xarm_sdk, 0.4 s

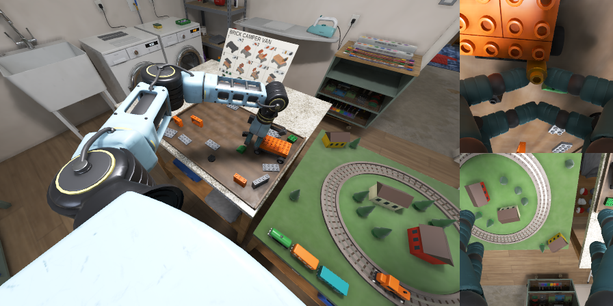R 546 -165 1301, 0 0 -100, 0 100 0, 112, tips 19 -66 131, 19 66 131, -19 66 131, -19 -66 131. L 491 248 932, -6 19 -98, -96 -29 0, 8, tips 19 12 109, 19 -12 108, -19 -4 109, -19 6 108. Base. Head 40 53. Camera 112 49 1407, 46 39 -80, 64 -76 0
right.set_servo_cartesian([545.6, -165.5, 1300.8, -179.9, -0.1, 180.0])
right.set_gripper_position(850)
right.move_thumb(18.6, -65.9, 131.1)
right.move_index(18.6, 65.7, 131.2)
right.move_middle(-18.6, 65.7, 131.2)
right.move_ring(-18.6, -65.7, 131.2)
left.set_servo_cartesian([491.1, 248.1, 931.7, -179.9, 11.3, -73.2])
left.set_gripper_position(63)
left.move_thumb(18.6, 12.2, 108.6)
left.move_index(18.6, -12.3, 108.2)
left.move_middle(-18.6, -4.3, 108.5)
left.move_ring(-18.6, 6.1, 108.4)
base.move(0.0, 0.0, 0.0)
head.move(40.1, 52.6)

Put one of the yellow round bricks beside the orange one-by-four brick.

right.set_servo_cartesian([545.5, -165.5, 1300.9, -180.0, 0.0, 180.0])
left.set_servo_cartesian([491.2, 247.6, 928.2, -179.9, 11.1, -73.2])
left.set_gripper_position(0)
left.move_thumb(18.6, 6.2, 105.3)
left.move_index(18.6, -3.0, 101.8)
left.move_middle(-18.6, 4.1, 101.9)
left.move_ring(-18.6, -2.4, 101.9)
base.move(0.1, 0.0, 0.0)
